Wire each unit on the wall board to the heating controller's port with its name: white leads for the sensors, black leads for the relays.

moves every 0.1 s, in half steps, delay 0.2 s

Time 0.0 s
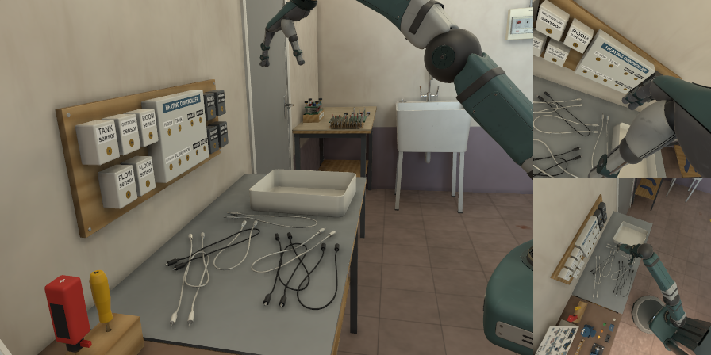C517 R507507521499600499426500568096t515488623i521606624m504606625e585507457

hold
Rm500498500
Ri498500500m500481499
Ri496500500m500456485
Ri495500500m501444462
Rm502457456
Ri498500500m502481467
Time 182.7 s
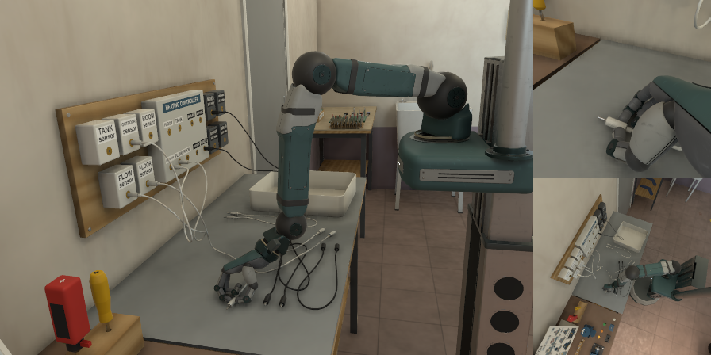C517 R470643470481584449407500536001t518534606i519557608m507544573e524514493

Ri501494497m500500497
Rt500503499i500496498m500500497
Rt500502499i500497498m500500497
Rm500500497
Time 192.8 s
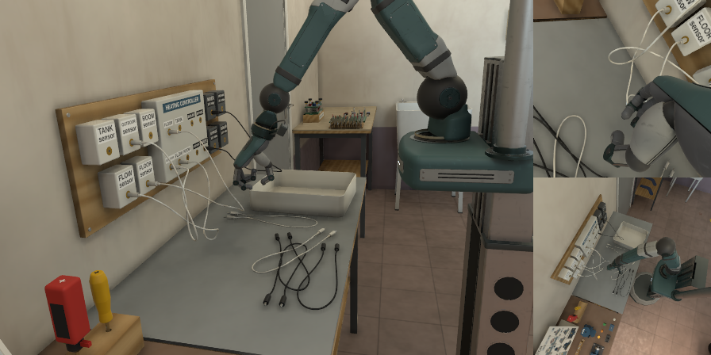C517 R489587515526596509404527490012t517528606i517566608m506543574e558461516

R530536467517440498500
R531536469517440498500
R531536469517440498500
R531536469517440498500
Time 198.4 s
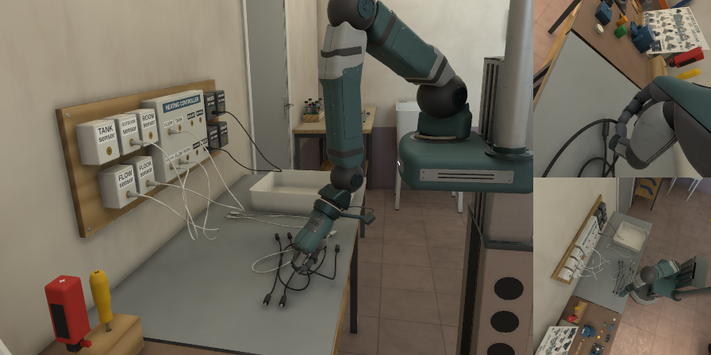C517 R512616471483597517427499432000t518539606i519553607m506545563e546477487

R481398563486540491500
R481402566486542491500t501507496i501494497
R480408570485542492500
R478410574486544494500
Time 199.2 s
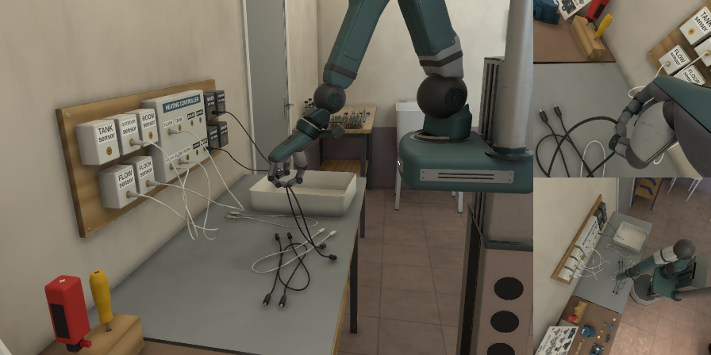C517 R505576498499600498401499489000t518539606i519553607m506545563e582450512

R481418568486538499500
R485414557490532501500
R488410543493522501500
R493408528496514501500
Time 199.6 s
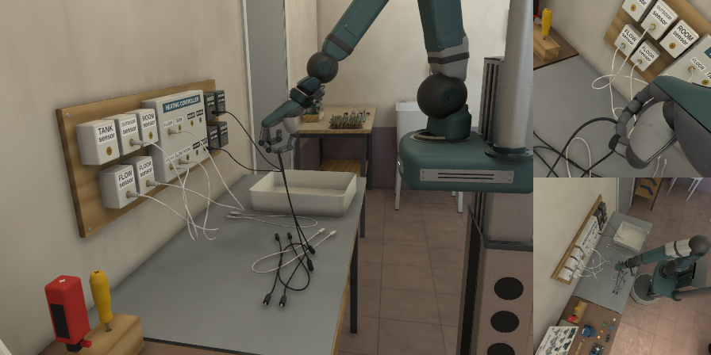C517 R501558511498599488402500518000t518539606i519553607m506545563e597447515

R497410514t500506497
R498414507500502500500t500507496
R500432503
R499452501t501507496
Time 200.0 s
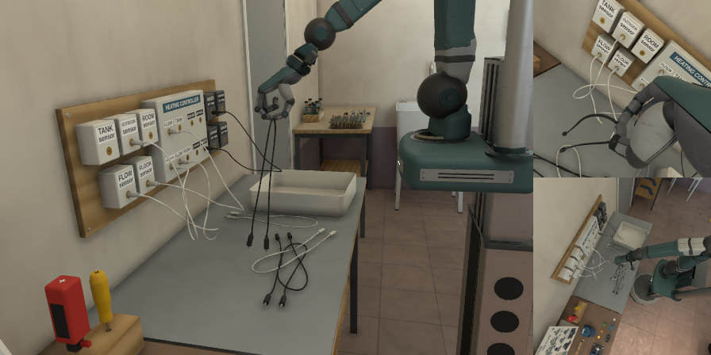C517 R501541514496599486403500524000t518539606i519553607m506545563e607447514

R499474501
R500492500
Rt501506497
Rt500504498i500497499
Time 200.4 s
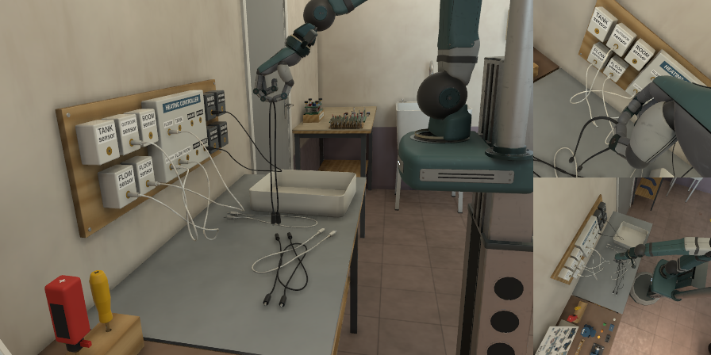C517 R500532515497599486403500524000t518539606i519553607m506545563e613448514

Rt500503498
Rm500500501
hold
Rm500500502
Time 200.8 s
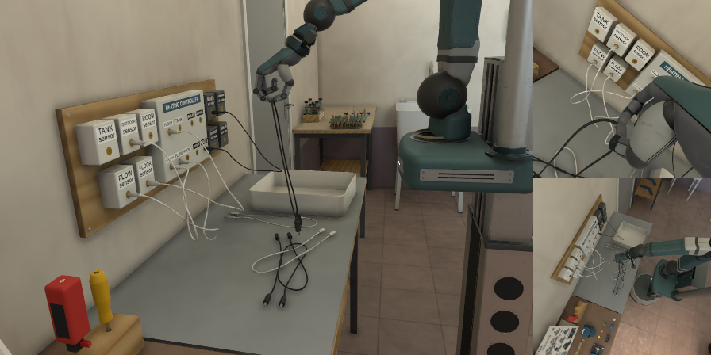C517 R500532515497599486403500524000t518539606i519553608m506545563e613448514

hold
hold
hold
hold
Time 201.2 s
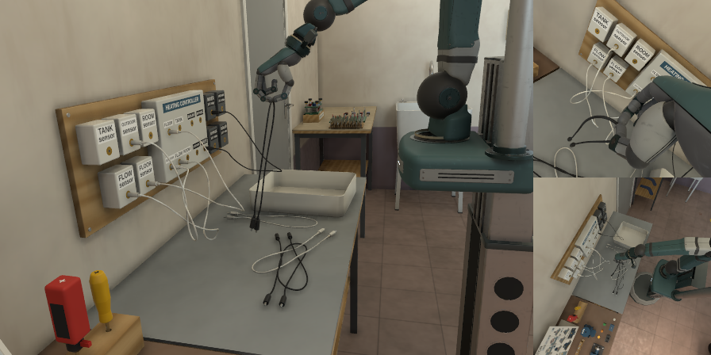C517 R500532515497599486403500524000t518539606i519553608m506544565e613448514

hold
R496500498500498500500
R482506486506488500500
R464514476511476501500
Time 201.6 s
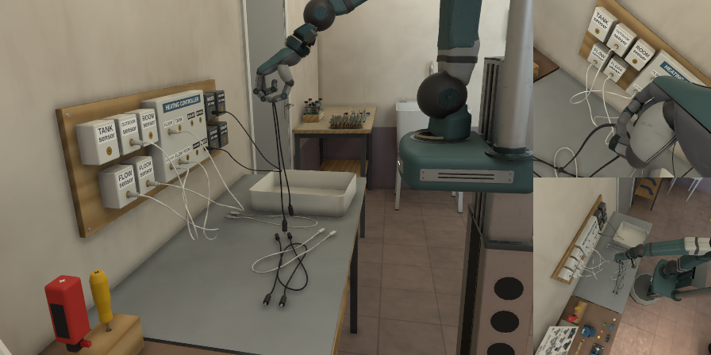C517 R500532515497599486403500524000t518539606i519553608m506544565e613448514

R445522461517466501500
R433528450523458501500
R428530444525452504500t500504498
R426532443525452504500i501496498m500500499
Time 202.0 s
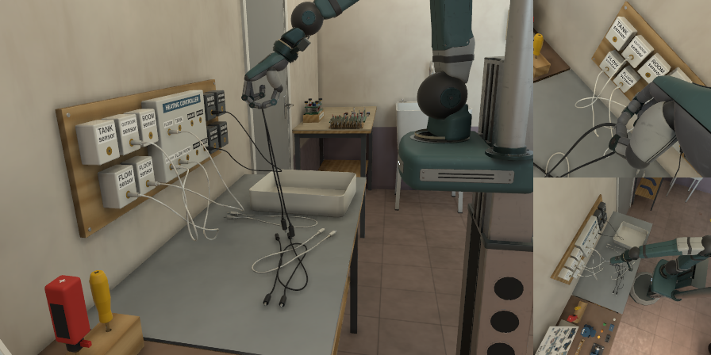C517 R490536508498600498400498500000t518539606i519553608m506544565e599447515

R426534443527454506500t501505497
R429538448525456507500t501506497i501495497m500500498
R441552467521466505500t501507497i501494497
R459566491515478505500t501508496i501494496
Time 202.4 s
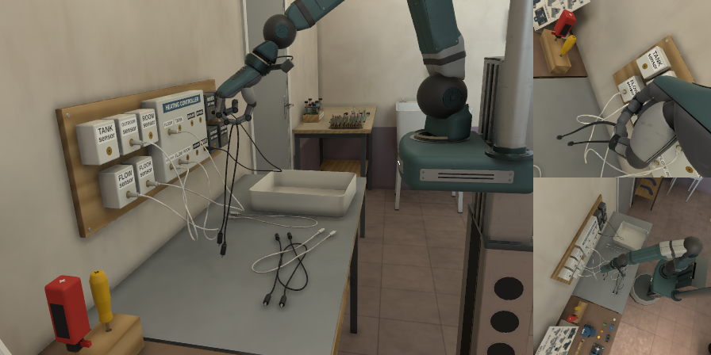C517 R475543498494599514405499469000t518539606i519552608m506544564e585449513

R482574519510490505500
R501574540504502502500m500501500
R509572551500510500500t501507497i501494497
R510572559499512501500t501505498i501496498
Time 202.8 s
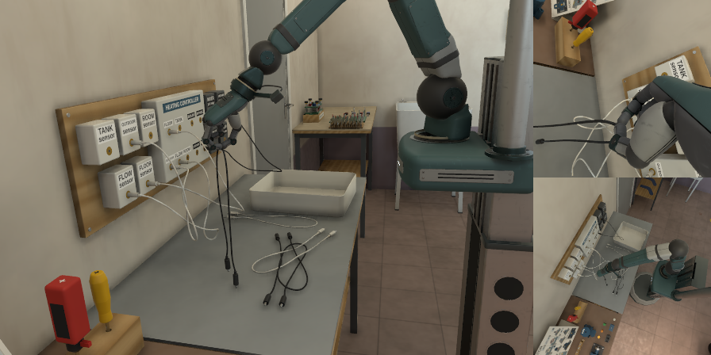C517 R468557499489597524410501457000t518539607i519552608m506544563e571454511

R512574567500514500500t500504498i500497498m500500501
R515574576500516500500
R517572584500518500500i501497498m500499502
R517572593501520501500i501496498
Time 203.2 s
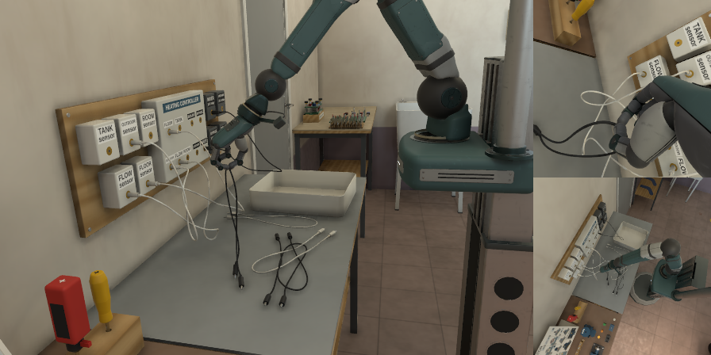C517 R471575514492597524405500467000t518539607i519553608m506545563e561459515

R517572596501520501500
R518572594500520500500t501505497
R517574590500520500500t501506497i501495497m500501499
R516578586500518500500t501507496i501494496m500501498
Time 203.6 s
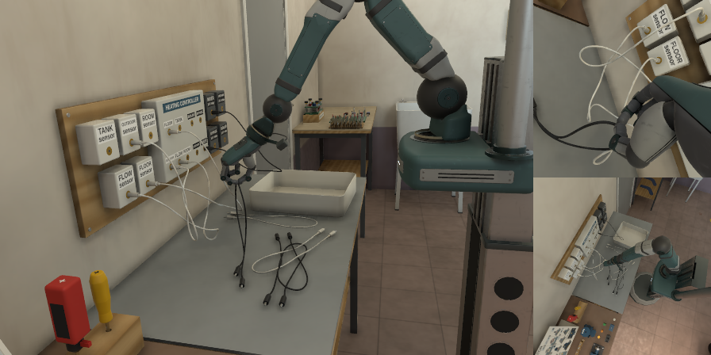C517 R474589531495597525402500480000t518539607i519553608m506544565e555463520

R515582579503516500500
R512586570501514501500t501508496i501493496
R511592557500512500500
R510594547500510500500
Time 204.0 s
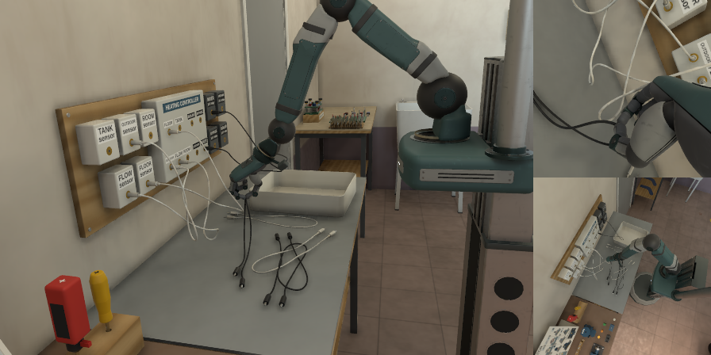C517 R477606548498597526400500493000t518540607i519553608m506545563e545473530

R508592539501508501500t501508495
R506584533501506501500
R505566523500504500500
R503544516
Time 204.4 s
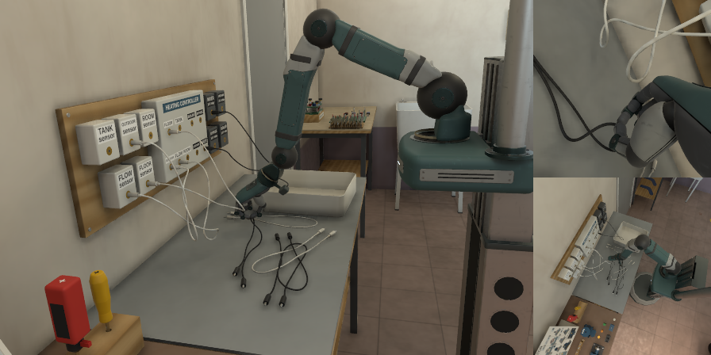C517 R479629558500597526400500501000t518540607i519553608m506545563e533493540

R502522509500502500500t501507496i501494496
Rt500505497i500496497
Rt500504498i500496498
Rm500499501
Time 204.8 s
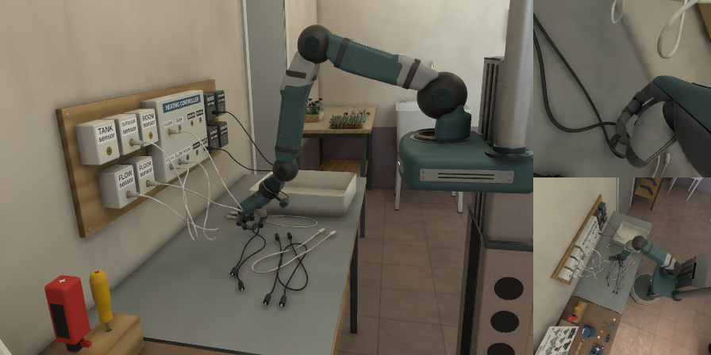C517 R480635560501597525400500502000t518540607i519553608m506545563e531498542

Ri501496498m500499502
hold
Rt500497505i499503506m500500502
Rt500474518i496526518m500498504
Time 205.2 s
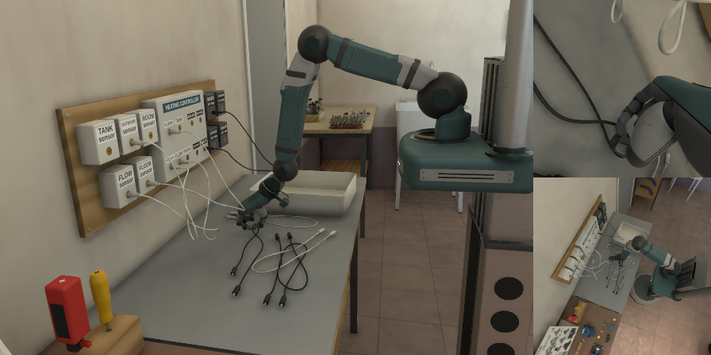C517 R480635560501597526400500502000t518540607i519553608m506544564e531498542

Rt496454517i495544517m500499507
Rt498458510i498544508m500500506
Rt499474500m500501506
Rt500486497i501513497
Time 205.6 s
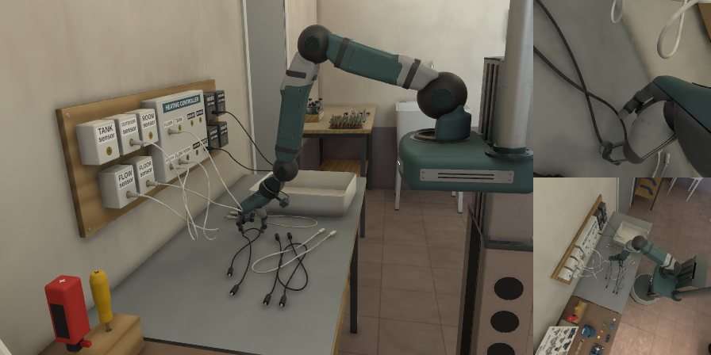C517 R480635560501597526400500502041t516508626i514586627m506543570e531498542

hold
hold
hold
hold
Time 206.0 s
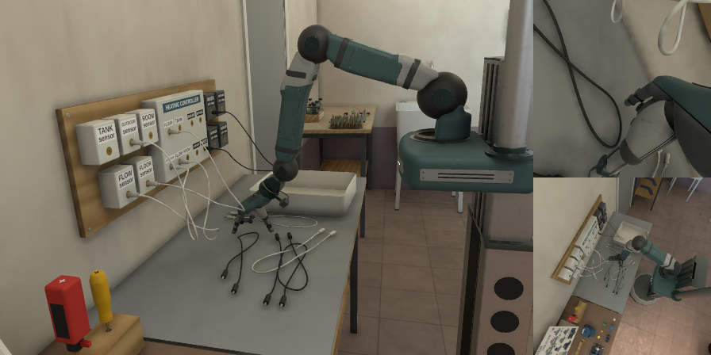C517 R480635560501597526400500502071t515488623i515605624m506544574e531498542

R500474500t500503501i500498501
R501446499t500507502i500494502m500500498
R502420490496502498500t500510501i500490501m499500500
R504412478489508497500t500504501i500496501m499500500
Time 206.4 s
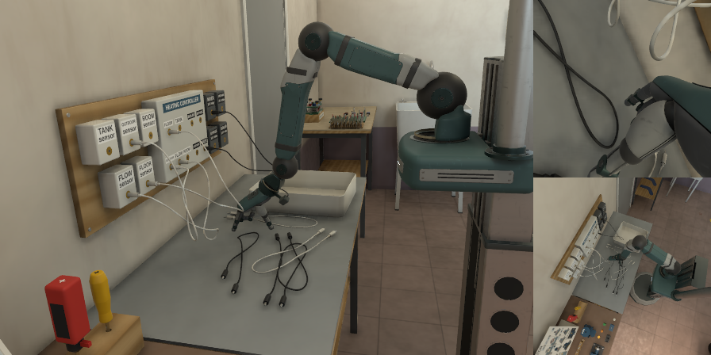C517 R480631560501597526400500502070t515489623i515605624m506544574e532496541

R505432449475518487500t500507502i500493502m500500499
R511460420463530480500t500507500i500493499m501500501
R513480404460536477500t500510497i500489495
R513486399463538474500t500506498i500494495m500500501
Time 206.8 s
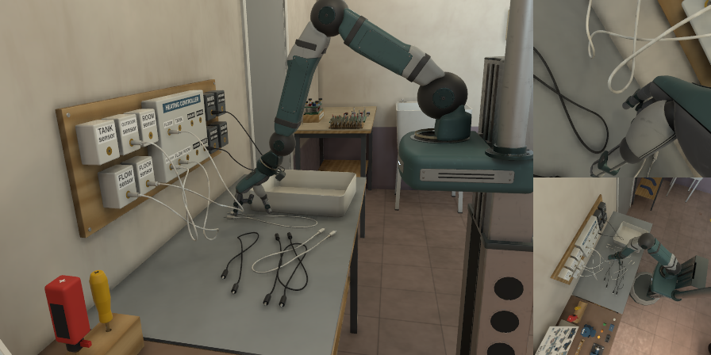C517 R481616552509599512401507512058t515497625i515597626m506544573e539482536

R512488394466540469500t500504494i500491485
R512490394472540466500t501508488i501490485
R510490401480538469500t500510484i501490488
R510492413486534472500t500511487i501491495
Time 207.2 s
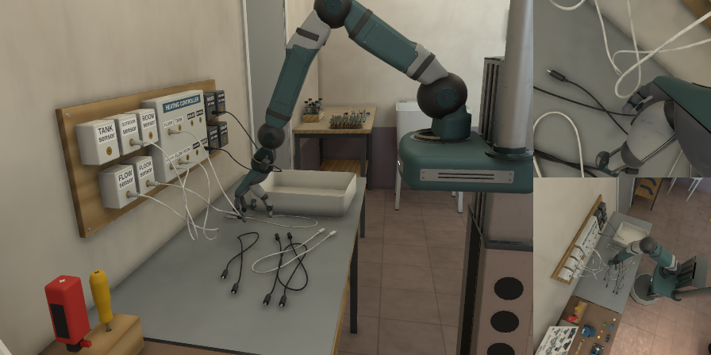C517 R485612529528594481412533534041t516507622i515582616m506544574e541477527

R509494432491526478500t500511493i501491499
R506496454495518486500t501510497i501494499
R503498476t502509499i501495500
R500498492500502497500t500499499i500499499
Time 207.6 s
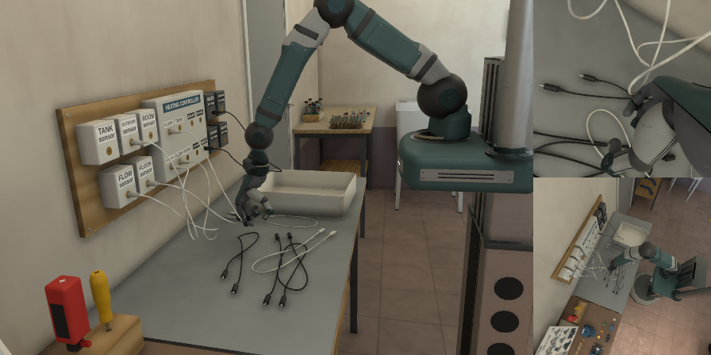C517 R488610511538585464430553549019t516522607i517569608m506544574e539477517

Rt500498500i500498500
Rt500501500
Rt500503500
Rt500504500i500499500
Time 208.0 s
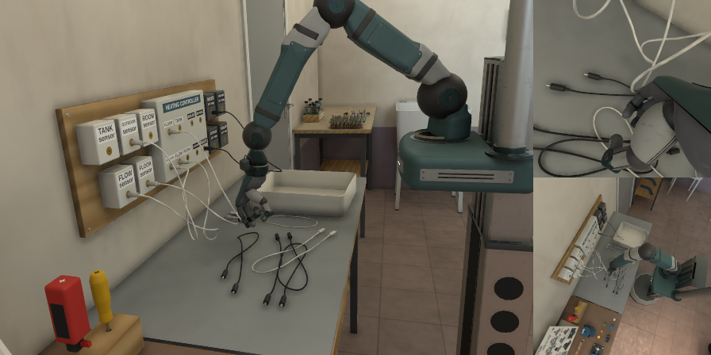C517 R488610510539584463432554550017t517523606i517567607m506544574e539477516

Rt500501499i500497499
Rt500502500i500499500
Rt500501499i500498499
Rt500501500i500501500
hold
Ri500501501
R499502499
R491516487501496510500
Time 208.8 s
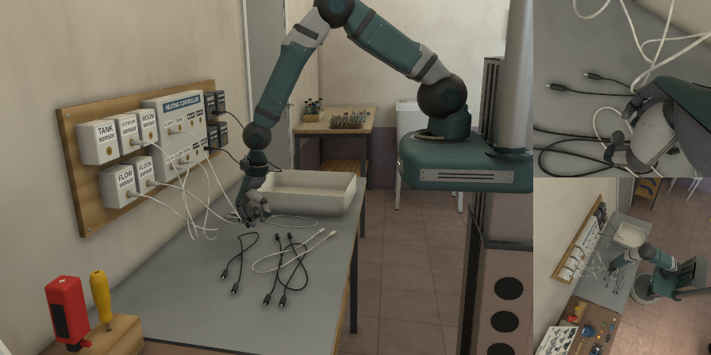C517 R488610510539584463432554549012t517528606i518566607m506544574e539477516

R482532471502490523500
R474548456500486533500
R467556446501484540500
R466562442499482544500
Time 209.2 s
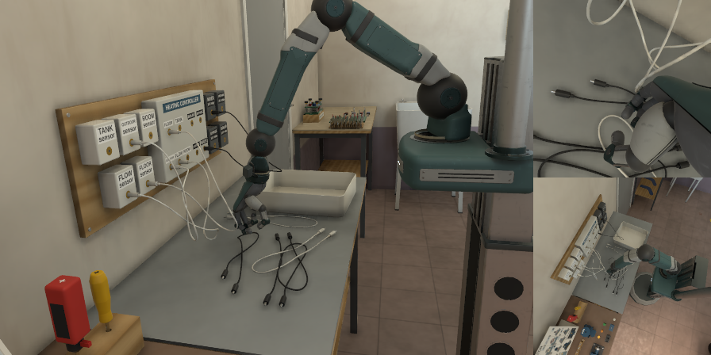C517 R485615506532588465424545546012t517528606i518567608m506544574e538479515

R465562440499484544500
R466562442498484542500
R467562443497486541500
R475556458496490534500
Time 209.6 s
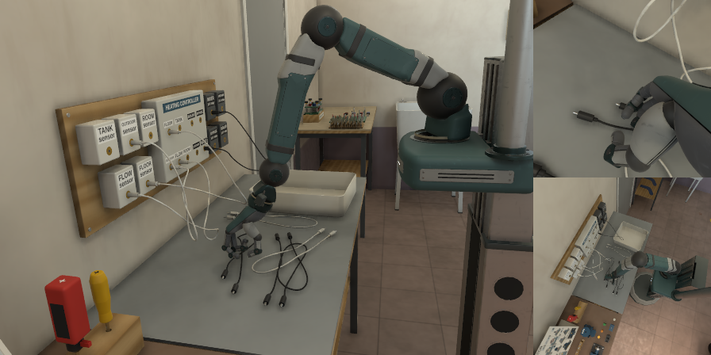C517 R476628493508594467408520535012t517528606i518566608m506544574e531489508

R484548474497494524500
R492538485
R500530494t500504501i500495500
R500518500
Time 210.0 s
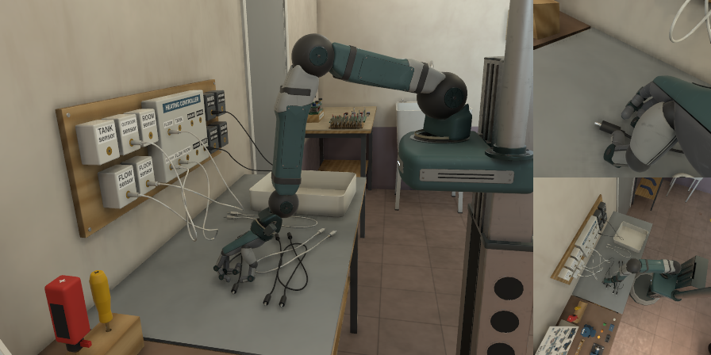C517 R471640486490593466404501528012t517528606i518566608m506544574e525505502

Rt501504500i501495500
Ri501495500
Rt501502500i501495500
Rt500502500i500495500
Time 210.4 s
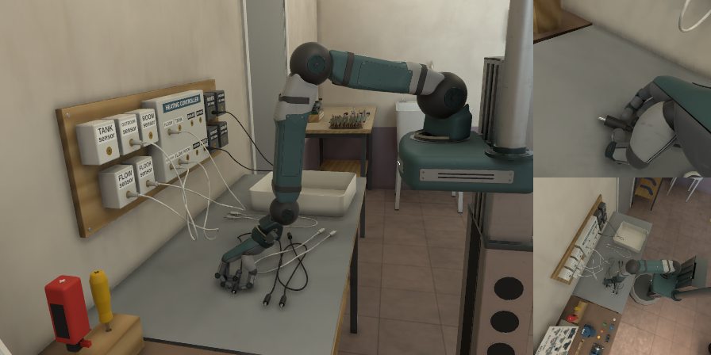C517 R471643485490593466404500528006t517532607i518562608m506544574e523509502

Rt500499500i500499499
Rt500501498i500497498m500500499
Rt500504497i501495497m500500497
Rt500506497i501494497
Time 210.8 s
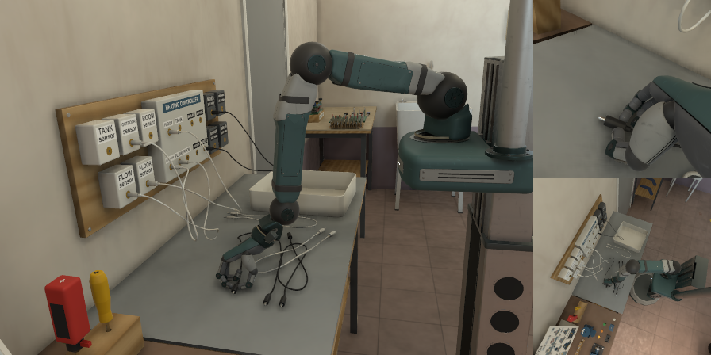C517 R471643485490593465404500528004t518532607i518559608m506544574e523509502

Rm500500497
Rt500507498i501493497m500500497
Rm500500497
Rt501507497m500500497
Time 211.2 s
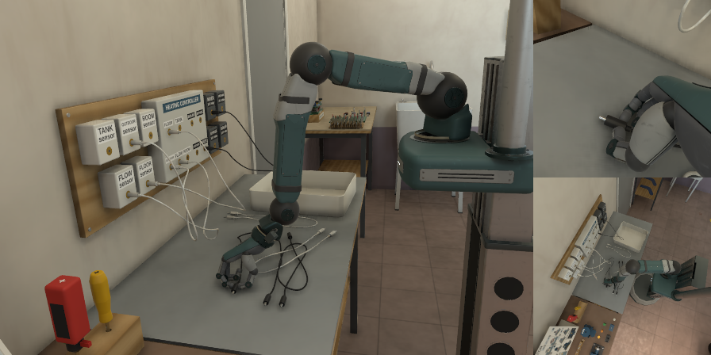C517 R471643485490593466404500528002t518534606i518557607m506544571e523509502

Rm500500497
hold
R500496500m500500497
R500490500
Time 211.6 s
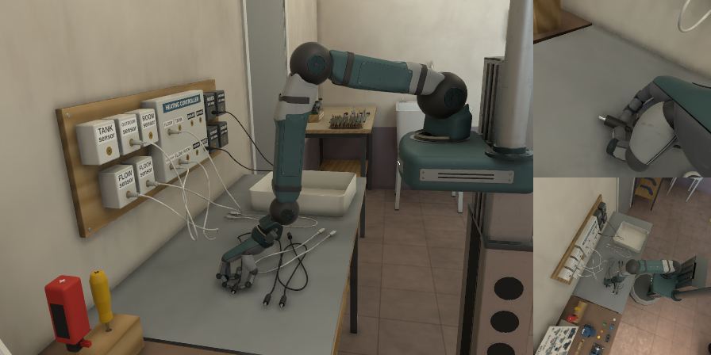C517 R471643485490593466404500528002t518534606i518557608m506544567e523509502

R500470500
R501446504m500501498
R504426529496510498500
R509416557490522495500
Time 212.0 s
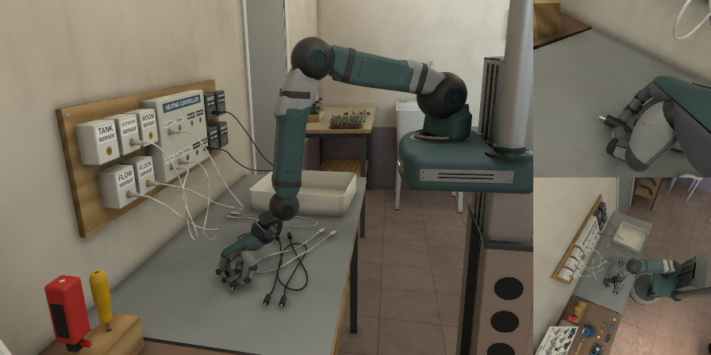C517 R471636486490593466404500528002t518534606i518557608m506544564e525503502

R513418583488532492500
R517424598485538492500
R518426606485542492500
R516426610485542492500
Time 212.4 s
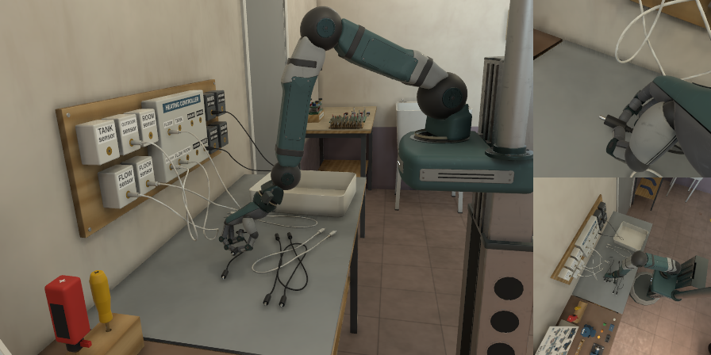C517 R473621499486591461411506545002t518534606i518557608m506545563e531490509

R516426610485544495500
R516426610485544495500
R519428610485544495500
R519426610485544495500
